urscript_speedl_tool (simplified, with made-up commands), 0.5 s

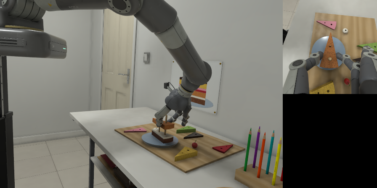R 122 254 902, -31 83 46, 80 -4 60, 37, tips 0 -32 175, 30 107 171, 0 28 178, -30 99 175. Base. Camera 365, 1 15 99, 100 -6 0

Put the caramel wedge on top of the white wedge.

speedl(in_tool([-0.034, -0.002, 0.051, 0.00, 0.01, 0.00]), a=5)
rq_move(219)
set_thumb([0.000, 0.000, 0.000])
set_index([0.000, 0.000, 0.000])
set_middle([0.000, 0.000, 0.000])
set_ring([0.000, 0.000, 0.000])
set_base([0.000, 0.000, 0.000])
